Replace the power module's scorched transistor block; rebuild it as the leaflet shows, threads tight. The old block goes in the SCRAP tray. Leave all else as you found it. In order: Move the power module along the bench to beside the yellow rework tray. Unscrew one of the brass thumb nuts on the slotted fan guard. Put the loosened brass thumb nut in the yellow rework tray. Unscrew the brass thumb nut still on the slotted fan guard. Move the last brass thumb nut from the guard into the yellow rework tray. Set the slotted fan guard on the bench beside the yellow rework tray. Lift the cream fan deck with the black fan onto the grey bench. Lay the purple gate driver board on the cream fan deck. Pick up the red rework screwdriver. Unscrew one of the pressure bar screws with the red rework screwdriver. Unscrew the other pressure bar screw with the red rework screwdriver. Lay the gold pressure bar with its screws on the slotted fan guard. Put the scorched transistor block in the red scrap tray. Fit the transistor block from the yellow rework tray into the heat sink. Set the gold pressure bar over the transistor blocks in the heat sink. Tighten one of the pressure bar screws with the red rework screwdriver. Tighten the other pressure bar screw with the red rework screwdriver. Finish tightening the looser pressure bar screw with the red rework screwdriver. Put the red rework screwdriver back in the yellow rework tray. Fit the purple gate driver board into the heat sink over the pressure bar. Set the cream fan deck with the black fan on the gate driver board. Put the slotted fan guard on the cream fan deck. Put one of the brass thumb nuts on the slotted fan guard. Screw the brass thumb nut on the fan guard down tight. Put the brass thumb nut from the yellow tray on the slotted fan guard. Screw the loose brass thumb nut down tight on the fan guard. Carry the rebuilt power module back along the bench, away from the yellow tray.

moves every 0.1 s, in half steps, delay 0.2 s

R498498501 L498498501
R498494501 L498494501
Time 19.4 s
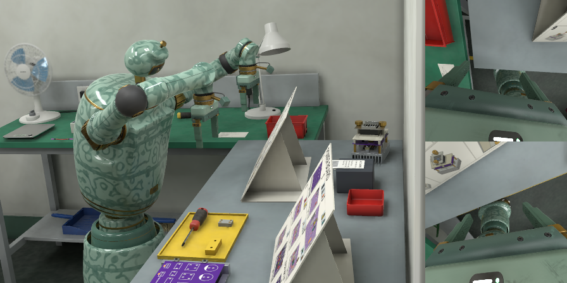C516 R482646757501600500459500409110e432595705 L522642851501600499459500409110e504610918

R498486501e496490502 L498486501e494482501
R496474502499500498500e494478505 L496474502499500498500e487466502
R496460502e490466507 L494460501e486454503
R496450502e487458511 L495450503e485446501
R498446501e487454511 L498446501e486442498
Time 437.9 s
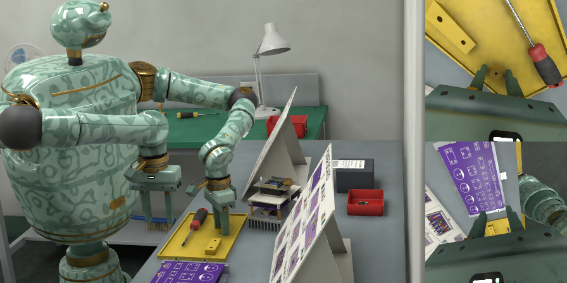C516 R458642594500600500403500526042e402570552 L491680657500600500463500593040e512607724

hold
L500484500
L500458500
L500430500
L500414500
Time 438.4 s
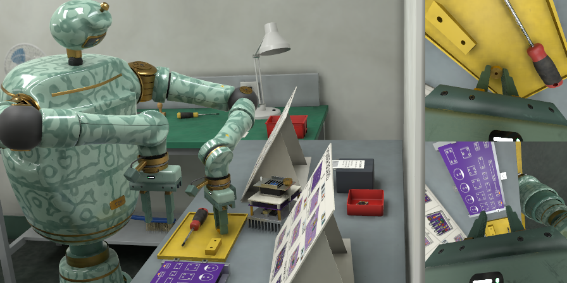C516 R458642594500600500403500526042e402570552 L491679657500600500463500593024e512606724

L500408500
L503404501501494502500
L512406507501478502500
L525410519502456499500
L541430534502430499500
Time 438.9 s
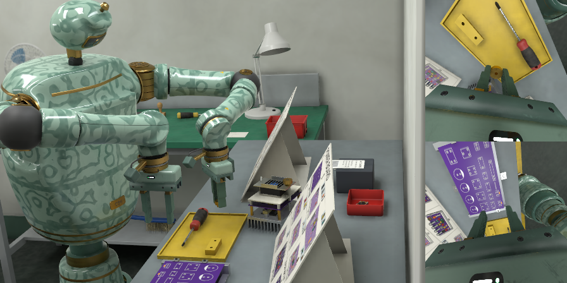C516 R458642594500600500403500526042e402570552 L491658657500600499461501592024e515593725

L557456544502404499500
L566478550502388499500
L567490552502384499500
L567498552500384500500
L567500552502384499500
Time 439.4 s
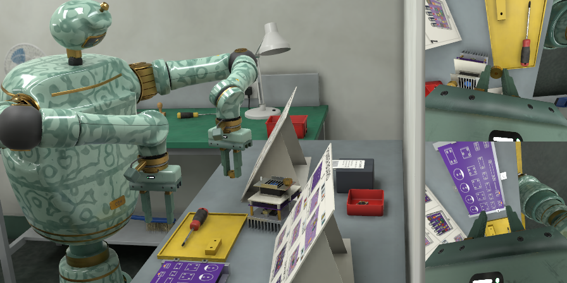C516 R458642594500600500403500526042e402570552 L503642666500600500411500546024e514579737

L561504548502396499500
L548512539501416497500
L533520526501444497500
L514524511500474500500
L502522504500494500500
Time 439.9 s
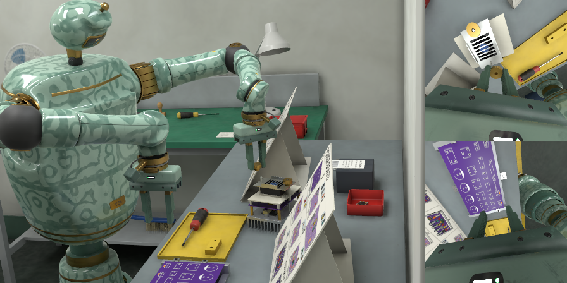C516 R458642594500600500403500526042e402570552 L519643678500600500411500454024e510578749

hold
hold
hold
hold
hold
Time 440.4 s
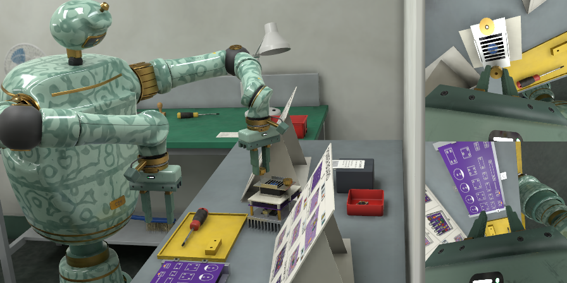C516 R458642594500600500403500526042e402570552 L521648679500600500417500444024e510579750

L497502499
L497504499
L497506499
L497506499
L500506500
L500506500
hold
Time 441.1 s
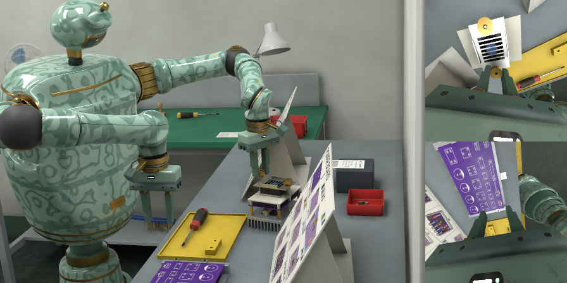C516 R458642594500600500403500526042e402570552 L521649679500600500417500445024e510580750

hold
hold
L498504501
L498510501
L498512501
L500510500500508500500
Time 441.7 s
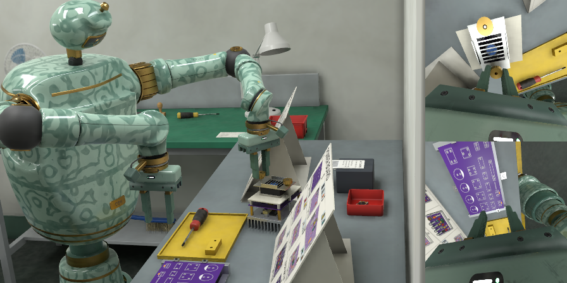C516 R458642594500600500403500526042e402570552 L521651679500600500417500445024e510580750

L500506500500548500500e501502497
L500502500500592500500
L500502500498616501500
L500502500498622501500
L500502500498622501500
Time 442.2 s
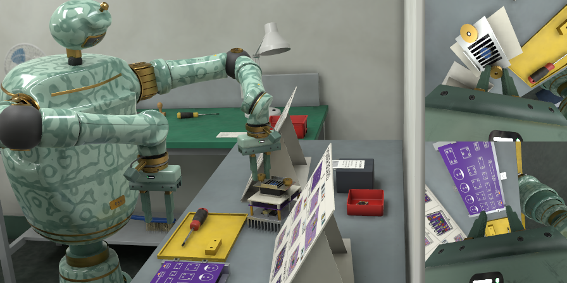C516 R458642594500600500403500526042e402570552 L521652679500600500401500485024e511582749

L500502500499622503500
L500502500499622503500
L500502500499622503500
L500502500501624502500e501510497
L500502500501624502500
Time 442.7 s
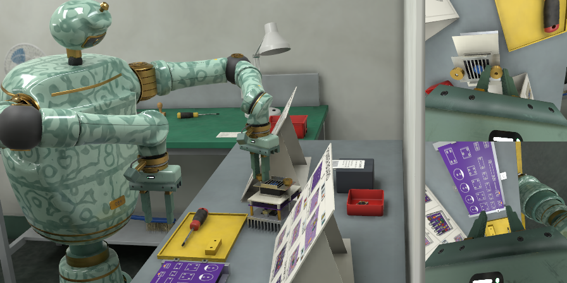C516 R458642594500600500403500526042e402570552 L521652679500600500441500581024e510586750

L500502500499622503500
L500502500499622503500
L500502500498622501500
L500502500498622501500
L500502500498624501500e499512498
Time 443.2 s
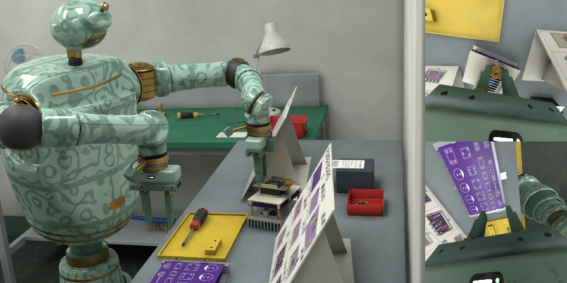C516 R458642594500600500403500526042e402570552 L521652679500600500545500589024e510589750

L500502500498624501500
L498502501499622503500
L498502501499614503500
L500502500499574503500
L500502500498530501500
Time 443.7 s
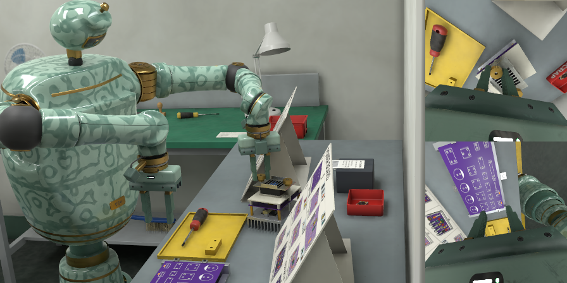C516 R458642594500600500403500526042e402570552 L521652679500600500600500501024e510593751

hold
hold
L500502500500500500511
hold
hold
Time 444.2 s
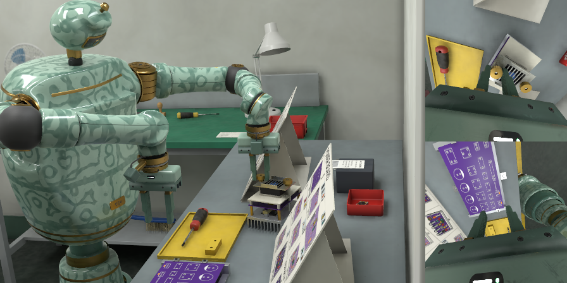C516 R458642594500600500403500526042e402570552 L521652679500600500598500479025e509594751

L499498503
L499498503500492500500
L498500501500452500500
L500500500502406499500e504484494
L500498500502382499500
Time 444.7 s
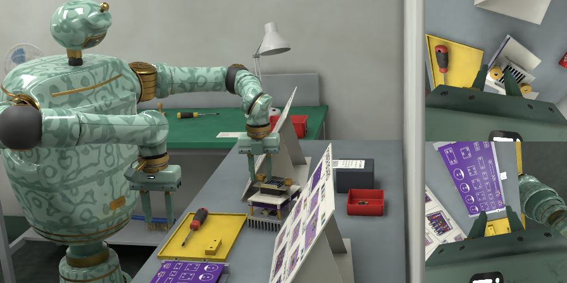C516 R458642594500600500403500526042e402570552 L521653679500600500599500484035e509594751

L500498500501378497500
L498500501501376497500
L498498501501376497500
L498498501500378500500
L500498500500378500500
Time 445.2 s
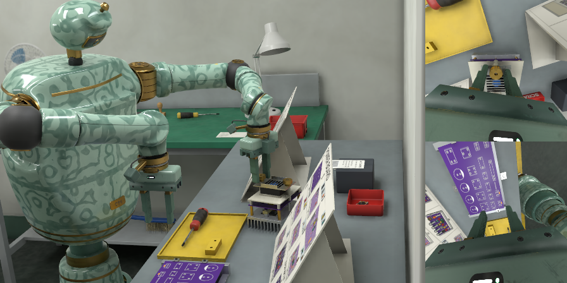C516 R458642594500600500403500526042e402570552 L521653679500600500562500578035e510591750

L500498500501378497500e503480496
L498500501501376497500
L498498501502376499500
L498498501502378499500
L500498500502378499500
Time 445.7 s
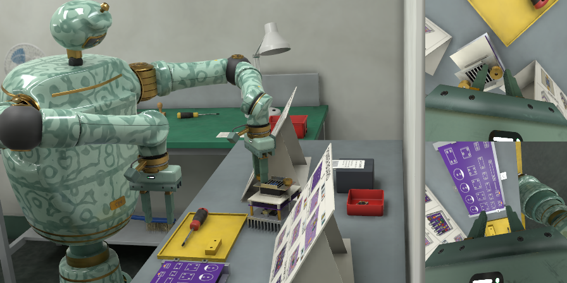C516 R458642594500600500403500526042e402570552 L521653679500600500457500590035e510587750

L500500500499378498500
L500498500499378498500
L498500501502378499500e502480495
L497498499502378499500
L499498498502378499500
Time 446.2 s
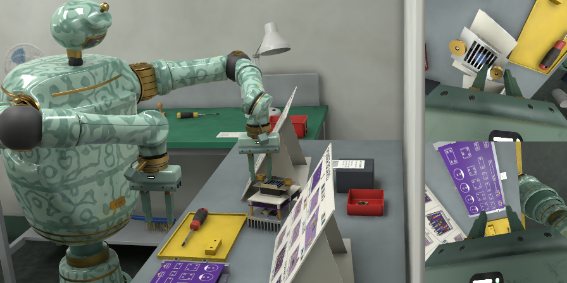C516 R458642594500600500403500526042e402570552 L521653679500600500400500502035e510584750

L500498500500378500500
L499500503500376500500
L499498503501376497500
L498498501501378497500
L499498498502378499500
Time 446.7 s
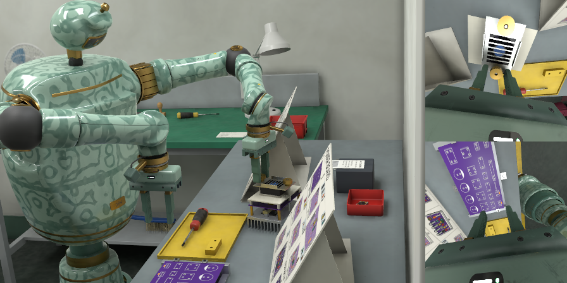C516 R458642594500600500403500526042e402570552 L521653679500600500454500411035e511580749

L500500500500378500500e500476491
L500498500499378498500
L498498501501384497500
L498500501502426499500
L500500500500472500465
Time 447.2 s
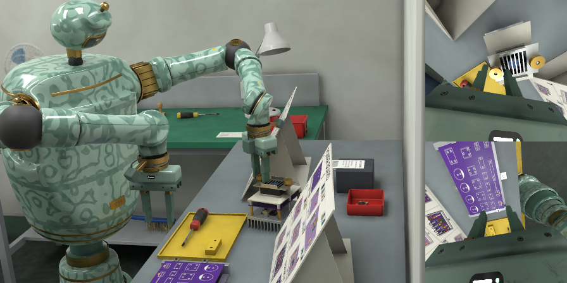C516 R458642594500600500403500526042e402570552 L521652679500600500559500419035e511574747

L500498500
hold
hold
L500498500500508500500
L500498500500546500500
L500498500498590501500
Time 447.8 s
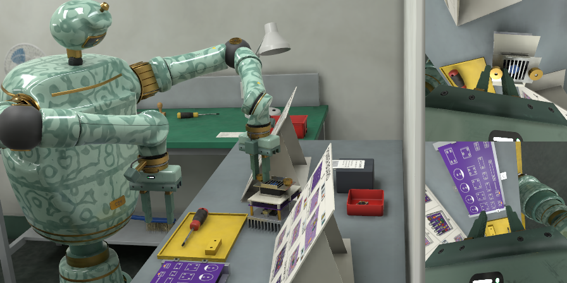C516 R458642594500600500403500526042e402570552 L521653679500600500575500434025e511573747

L500498500498612501500
L498498501498614501500
L498498501499616503500
L498498501499616503500
L500498500498616501500
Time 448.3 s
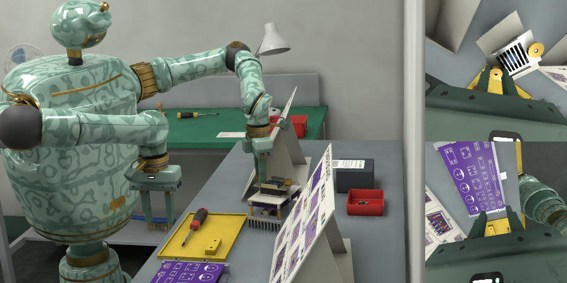C516 R458642594500600500403500526042e402570552 L521653679500600500511500401025e511577748

L500498500498616501500
L500498500499616503500
L498498501499616503500
L498498501499616503500e500508500
L498498501499616503500
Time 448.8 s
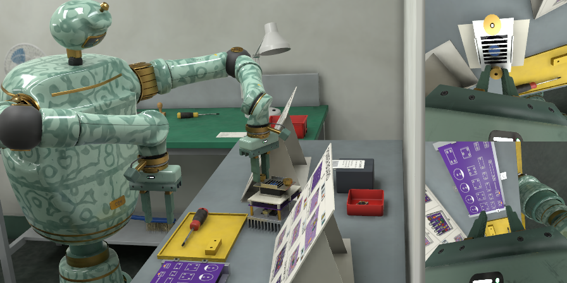C516 R458642594500600500403500526042e402570552 L521653679500600500419500441025e511581749

L500498500499616503500
L500498500499614503500
L498498501499616503500
L498498501499616503500
L498498501499616503500
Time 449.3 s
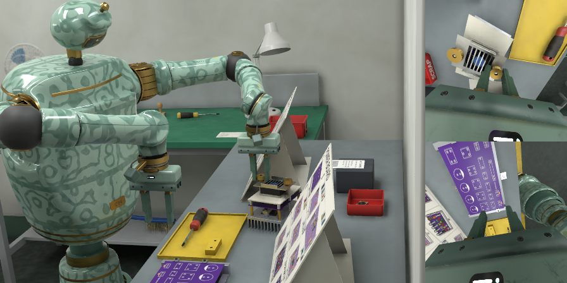C516 R458642594500600500403500526042e402570552 L521653679500600500409500540025e511584750

L500498500499616503500
L500498500501616502500e500506500
L500498500501616502500
L500498500500616500500
L500498500498616501500
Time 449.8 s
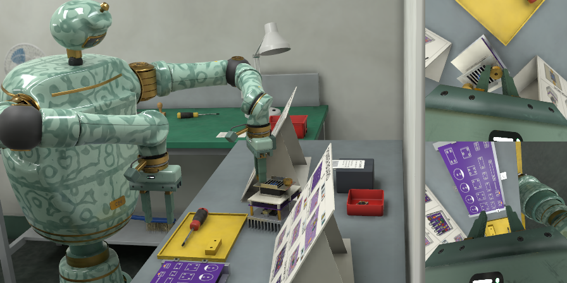C516 R458642594500600500403500526042e402570552 L521653679500600500490500599025e510588750

L500498500499616503500
L500498500499616503500
L500498500498616501500
L500498500498614501500e499508503
L500498500499616503500
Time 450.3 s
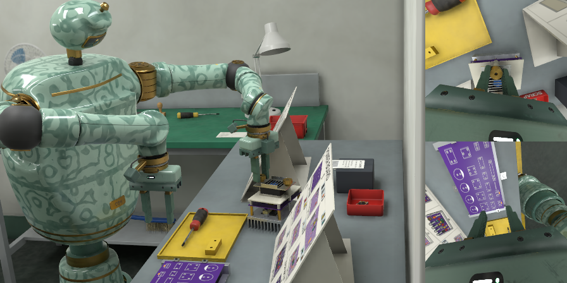C516 R458642594500600500403500526042e402570552 L521653679500600501581500558025e510592750

L500498500499608503500
L498498501499570503500
hold
hold
hold
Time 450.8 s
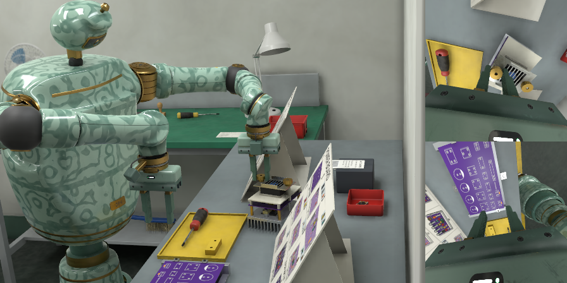C516 R458642594500600500403500526042e402570552 L521653679501600500596499471025e510594751

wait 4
L498496501501500502510
hold
hold
L498500501
L498500501500474500500
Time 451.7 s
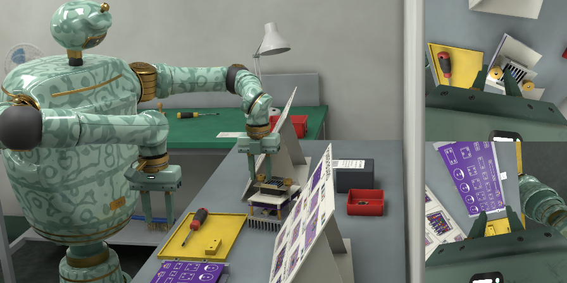C516 R458642594500600500403500526042e402570552 L521652679500600500595500469035e509594751

L500500500500426500500
L500500500499392498500
L498500501501380497500
L498498501502378499500e502480499
L498498501502376499500
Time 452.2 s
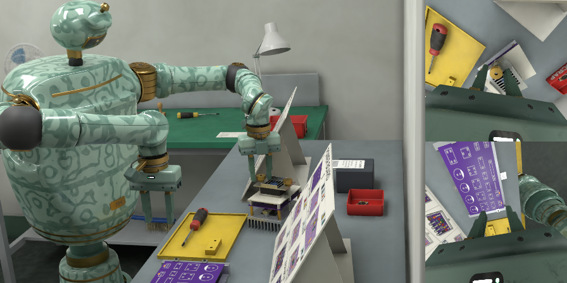C516 R458642594500600500403500526042e402570552 L521653679500600500597500524035e510593751

L500498500501376497500
L500500500501376497500
L500500500499378498500
L498498501500378500500
L498498501502378499500
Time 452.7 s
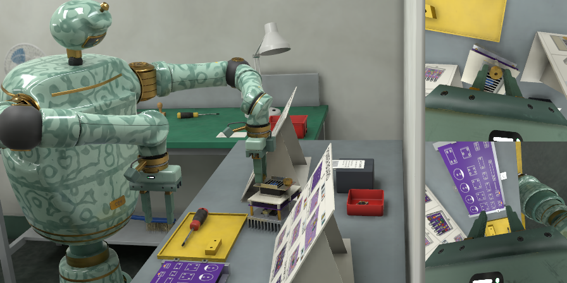C516 R458642594500600500403500526042e402570552 L521653679500600500521500598035e510589751

L500498500502376499500e503478496
L500500500501376497500
L498498501502378499500
L498498501502378499500
L498498501502378499500
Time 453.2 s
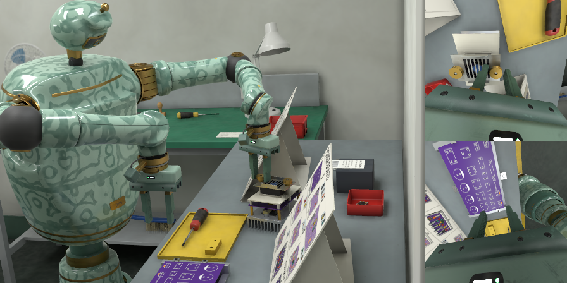C516 R458642594500600500403500526042e402570552 L521653679500600500422500562035e510585750

L500500500501378497500
L500500500501378497500
L500498500500378500500
L497498499500378500500
L498498501501376497500e500478496
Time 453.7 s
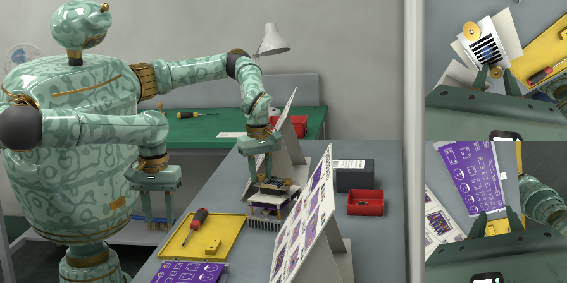C516 R458642594500600500403500526042e402570552 L521653679500600500409500458035e511582749

L498500501501378497500
L500498500500376500500
L500500500500376500500
L500500500502378499500
L498498501501380497500
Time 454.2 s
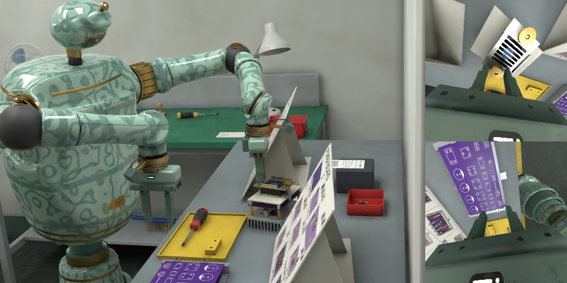C516 R458642594500600500403500526042e402570552 L521652679500600500499500400035e511578748

L498498501499404498500
L498498501500450500500
L500498500500486500465
hold
hold
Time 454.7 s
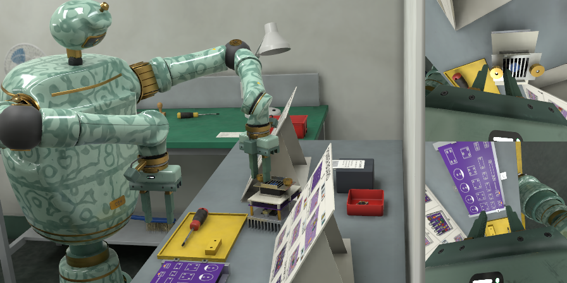C516 R458642594500600500403500526042e402570552 L521652679500600500569500427035e511575747

hold
L498500501500528500500
L498500501500574500500
L498500501498608501500
L498500501499620503500e500512504
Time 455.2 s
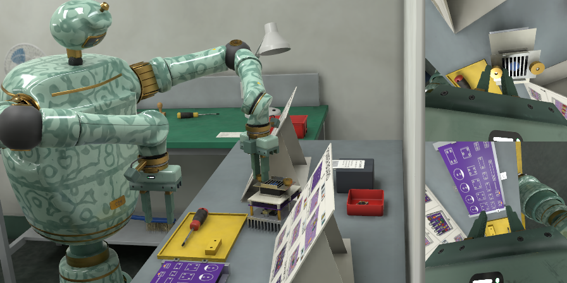C516 R458642594500600500403500526042e402570552 L521652679500600500557500418023e511575747

L498500501499624503500
L498500501499624503500
L498500501499624503500
L498500501499622503500
L498500501499622503500
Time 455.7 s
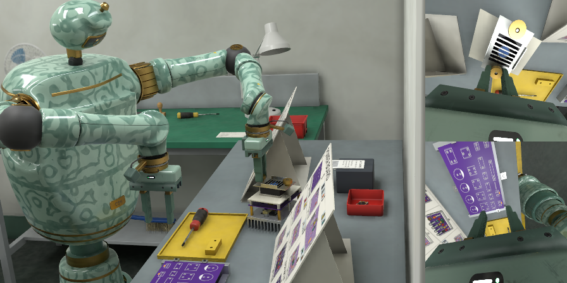C516 R458642594500600500403500526042e402570552 L521652679500600500454500411023e511579749

L498500501499622503500
L498500501499624503500
L498500501499624503500e500508500
L498500501499624503500
L498500501499622503500
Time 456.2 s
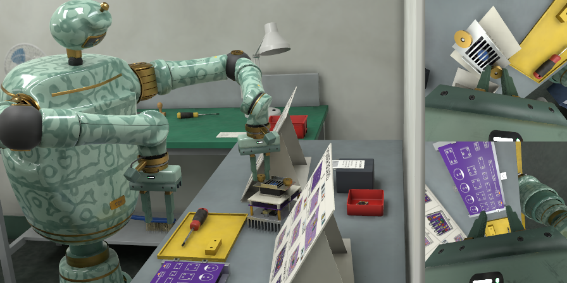C516 R458642594500600500403500526042e402570552 L521652679501600500400501502023e510583750

L498500501500622504500
L498500501502622504500
L498500501501622502500
L498500501501624502500
L498500501501624502500
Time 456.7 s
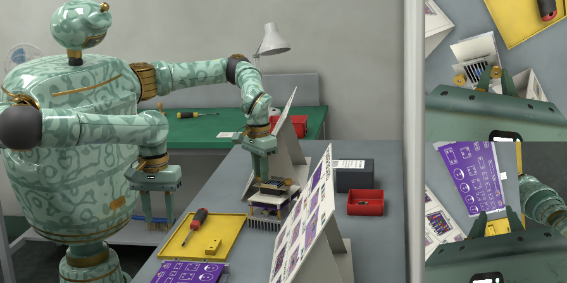C516 R458642594500600500403500526042e402570552 L521652679500600500457501590023e510586750

L498500501499622503500e499508503
L498500501499622503500
L498500501501622502500
L498500501501622502500
L498500501499622503500
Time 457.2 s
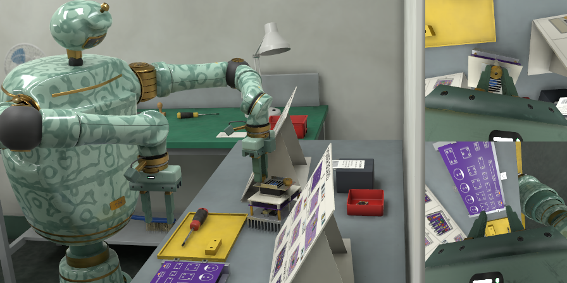C516 R458642594500600500403500526042e402570552 L521653679501600500562500578023e510590751

L498500501500624504500
L498500501502624504500
L498500501501596502500
L498500501499548503500
hold
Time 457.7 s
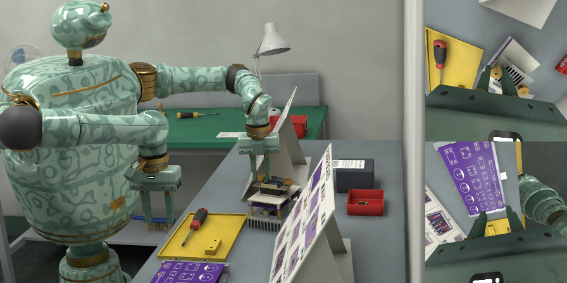C516 R458642594500600500403500526042e402570552 L521653679501600500598499480023e510594751

hold
L498500501501500502500
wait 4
L498502501
hold
hold
L498502501501500502512
hold
hold
hold
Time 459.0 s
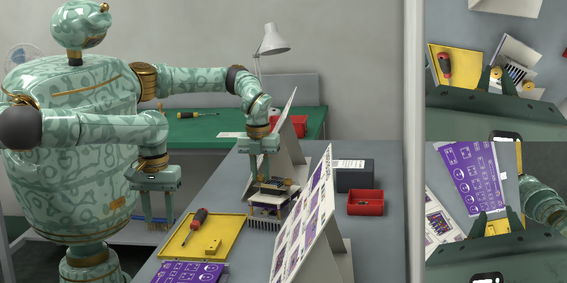C516 R458642594500600500403500526042e402570552 L521653679500600500595500469032e509595751

L500498500500474500500
L500498500499426498500e502484499
L500500500501390497500
L498498501501378497500
L498498501500378500500
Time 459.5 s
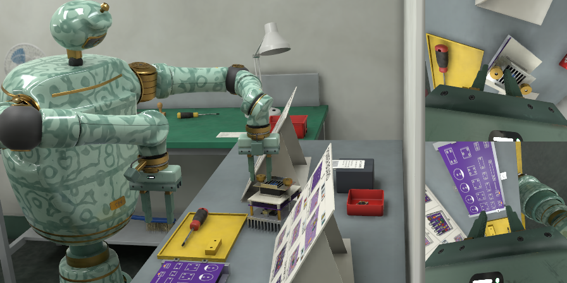C516 R458642594500600500403500526042e402570552 L521653679500600500600500492035e510594751

L498498501500378500500
L500500500502378499500
L500500500501378497500
L500498500501378497500
L498498501501378497500e502478499
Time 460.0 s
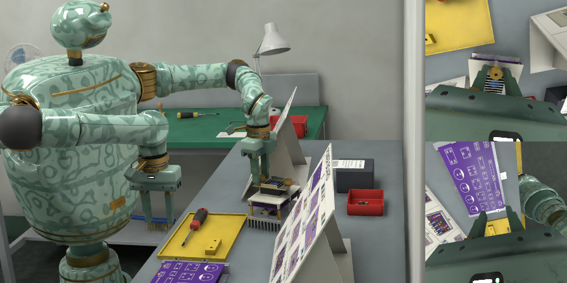C516 R458642594500600500403500526042e402570552 L521653679499600500552500585035e510590751

L498498501502378499500
L500498500502378499500
L500500500502376499500
L500500500499376498500
L498500501499378498500
